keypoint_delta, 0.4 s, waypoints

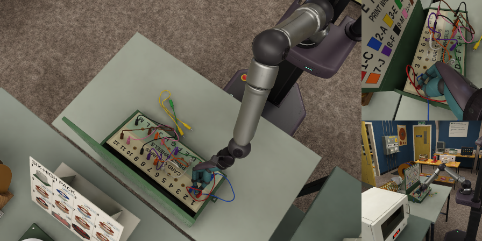R 59 1247 153, -16 54 -82, -77 45 45, 0, tips 8 50 119, 17 54 124, 7 44 66, -10 41 58, -21 40 53. Base. Camera 2192, -1 95 32, 100 1 0

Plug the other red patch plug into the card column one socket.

R502492499505497497498502501t507493505i500498501m500500509r500499508l500499507 B500500500
